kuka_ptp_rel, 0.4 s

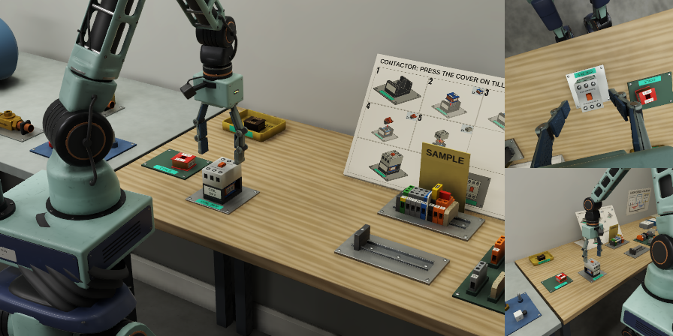R joints 36 20 29 122 -15 41 11, 419 -73 898, 0 0 -100, 13 99 0, 89. Torso joints 318. Base. Camera -1058 -928 1713, 79 42 -45, 46 -89 -2

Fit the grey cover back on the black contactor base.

PTP_REL {A1 4.93, A2 -12.74, A3 2.71, A4 2.74, A5 9.73, A6 7.84, A7 -8.79}
GRIP(90.0)
